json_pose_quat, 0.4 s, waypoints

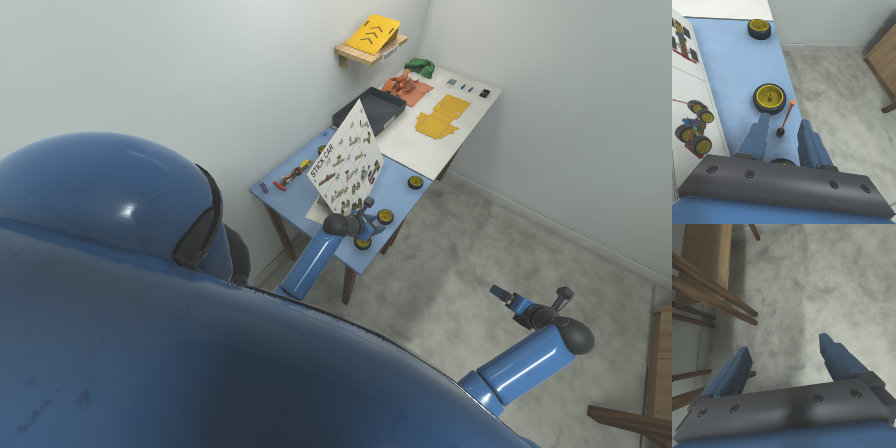R 511 -361 816, 54 13 -83, 2 -99 -14, 94. L 508 119 866, 68 -34 -64, -45 -89 0, 41. Base. Camera 88 35 1556, 43 26 -86, 52 -86 0
{"right": {"position": [0.511, -0.361, 0.816], "rotation": [0.071, -0.956, 0.011, -0.284], "gripper": 0.094}, "left": {"position": [0.508, 0.119, 0.866], "rotation": [0.097, 0.882, -0.209, 0.411], "gripper": 0.041}, "base": [0.000, 0.000, 0.000]}

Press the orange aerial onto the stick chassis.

{"left": {"position": [0.510, 0.118, 0.859]}}
